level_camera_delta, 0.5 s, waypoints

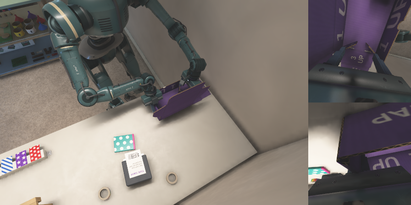R 47 888 426, 24 86 -45, 88 0 48, 9. L 223 830 539, -8 100 -6, -48 1 88, 83. Base. Camera 915, 4 88 48, 100 -4 0

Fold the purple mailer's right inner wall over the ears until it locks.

R500513499500499500498 L501499500501500501499 B500500500
